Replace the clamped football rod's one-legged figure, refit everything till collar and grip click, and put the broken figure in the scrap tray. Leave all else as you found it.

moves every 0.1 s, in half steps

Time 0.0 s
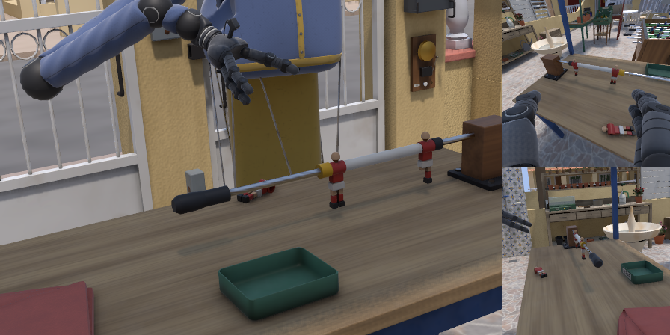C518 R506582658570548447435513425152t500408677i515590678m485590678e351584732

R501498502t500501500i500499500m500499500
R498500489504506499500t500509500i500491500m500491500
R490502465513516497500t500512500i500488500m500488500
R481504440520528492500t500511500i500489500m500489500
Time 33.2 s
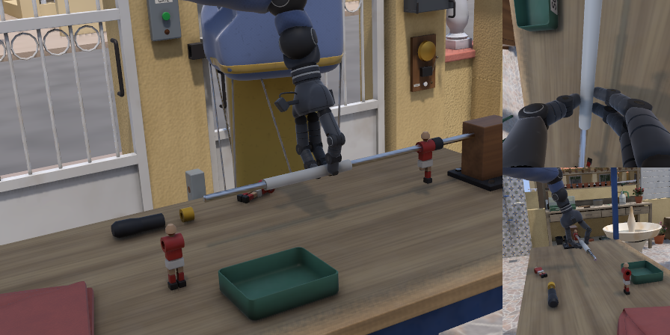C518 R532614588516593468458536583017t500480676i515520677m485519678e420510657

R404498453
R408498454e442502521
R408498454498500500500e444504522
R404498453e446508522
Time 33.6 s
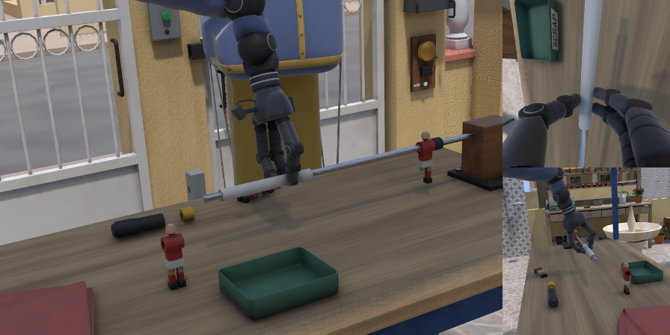C518 R508614576516593467458536583017t500480676i515520678m485519678e406510662

R406498454e452504522
R408498454
R406496454498500500500
R404498453
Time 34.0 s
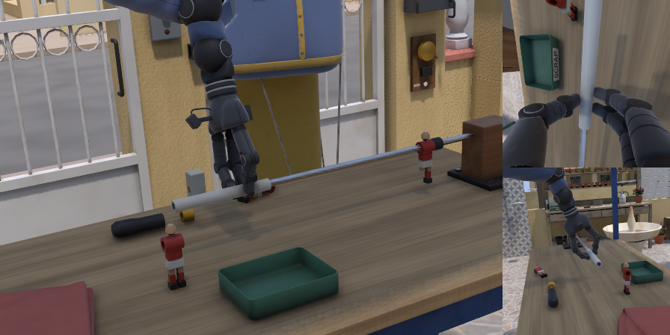C518 R487614565517593467458537583017t500480676i515519677m485519678e396510667

R406498454
R408496454
R408498454e484504509
R419498461e488500507
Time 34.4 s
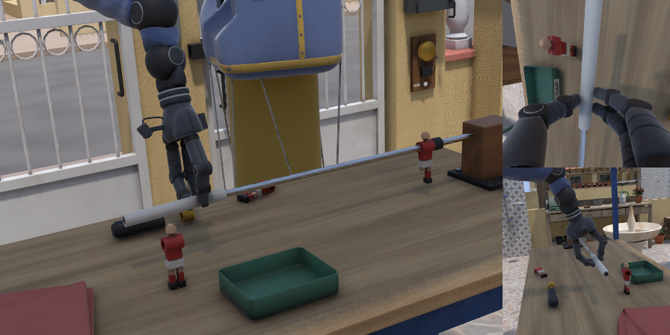C518 R468614555517593467458537583017t500480676i515520678m485519678e390511670

R435496469
R459494480
R485492492
hold
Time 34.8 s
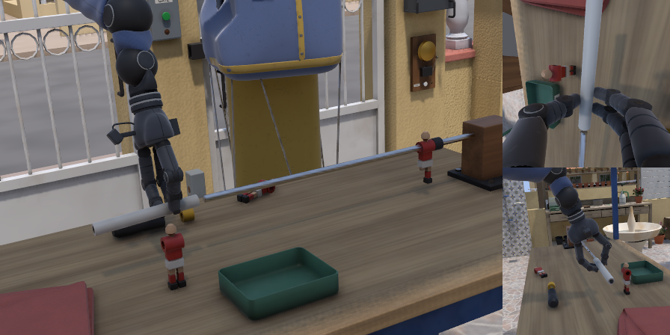C518 R456614549517593467458537583017t500480676i515520678m485519678e389510671

hold
hold
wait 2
R503494503
hold
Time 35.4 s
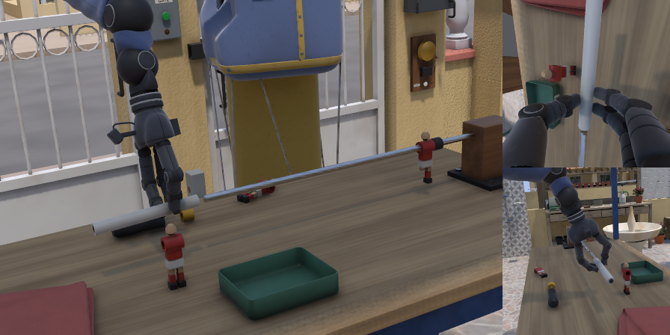C518 R456614549517593467458537583017t500480676i515520678m485519678e389510671

hold
hold
R501506521503500503500
R500520543511500507500
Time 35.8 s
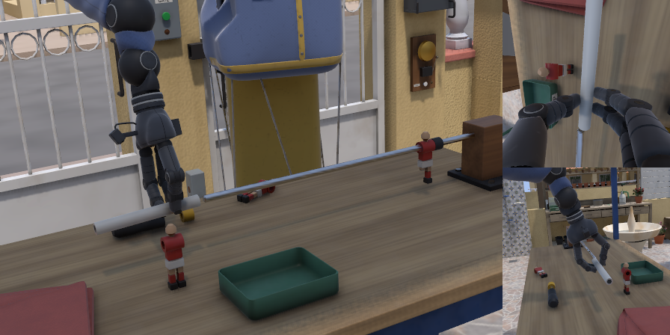C518 R456615552515594469457535584017t500480676i515520678m485519678e389510671

R502532562517500508500
R503538575520500511500
R502542579522500513500
R501542576522500513500
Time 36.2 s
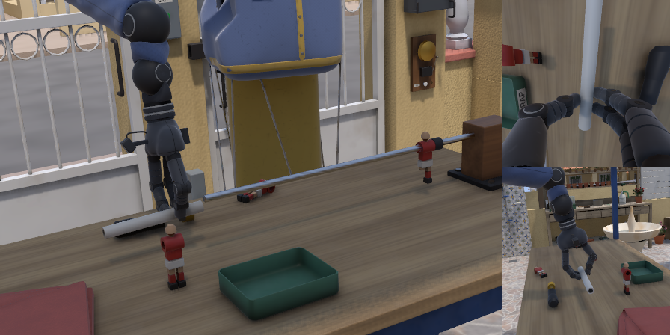C518 R456625568508598483455519587017t500480676i515520678m485519678e390511670

R501546566522498513500
R501548549520498511500
R503546531518500510500
R502540517513500507500e547516476
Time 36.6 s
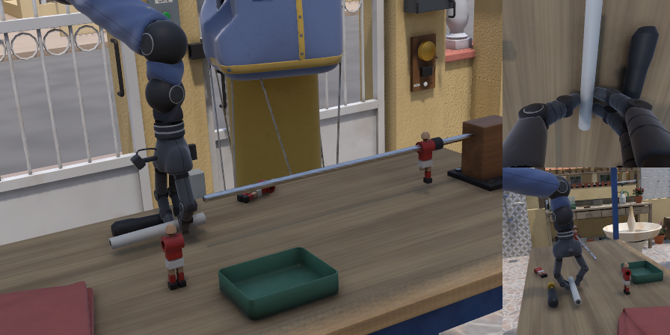C518 R456636577501600496454504589017t500480676i515520678m485519678e396515666

R504528507507500504500e537514484
R501518504505500503500
hold
hold
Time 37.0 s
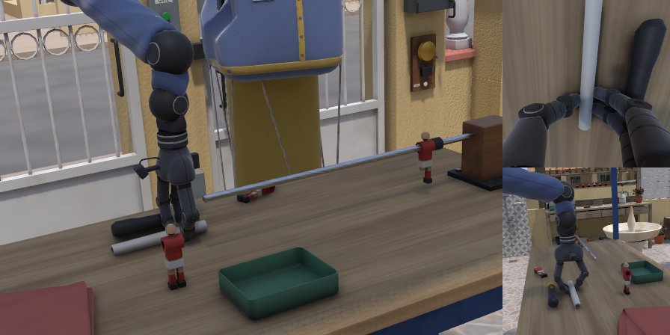C518 R456639578499600500454500589017t500480676i515520678m485519678e401516664

R501502502
hold
Rt500512496i500491497m500490497
R501500502t500504499i500497499m500497499
Rt500499500i500501500m500501500
Rt500498500i500502500m500502500
Rt500496500i500503500m500503500
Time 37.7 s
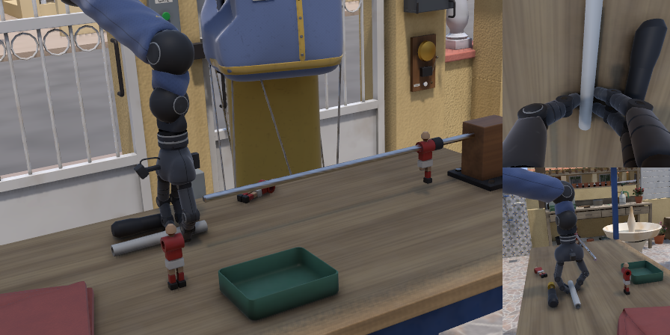C518 R456639577499600500454500589020t500479676i515521678m485521678e401516664

Rt500495500i500504500m500504500
R501496504t500485500i500514500m500514500
R503474505t500481501i500518500m500518500
R511450505498500500500t500484501i500514500
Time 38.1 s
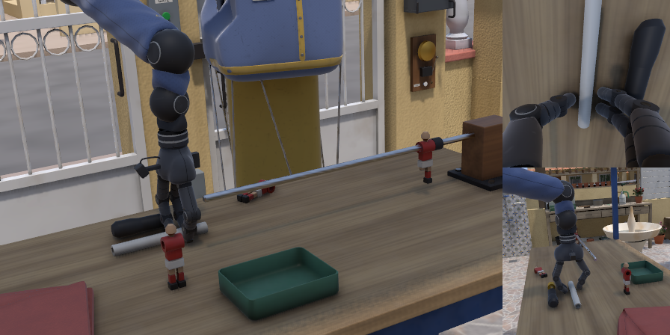C518 R456638578499600500454500589043t500466676i515532678m485532678e401515664

R532438512496500499500t500495500i500505500m500505500
R555442519496500499500t500501500i500499500e513462497
R577446524497500497500e524452493
R588448527495500497500m500498500e524462493
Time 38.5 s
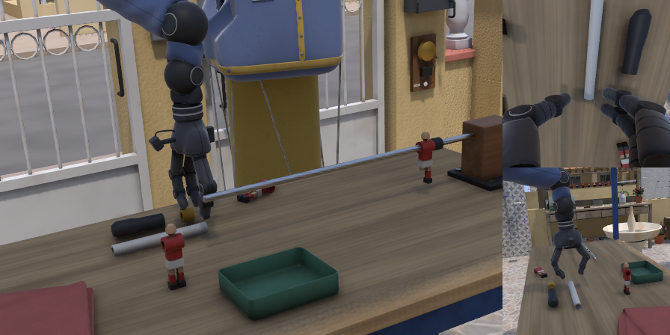C518 R465627580500600497454503589054t500461676i515537678m485537678e402506664

R592450529495500497500
R594450530495500497500
R592450529495500497500
R594452530495500497500
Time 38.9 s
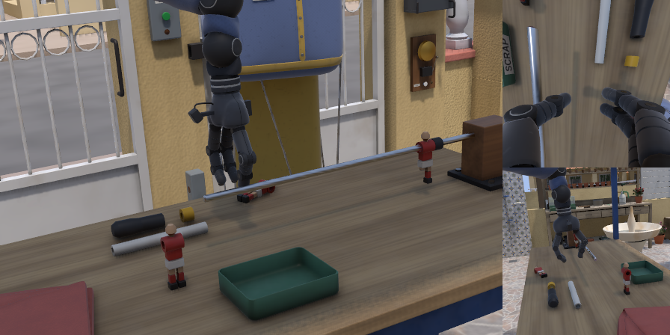C518 R487615587503600491454509588052t500462676i515536678m485536678e407500663

R594454530495500497500
R598456531495500495500e542482487
R598460531495500495500
R599464533493500496500
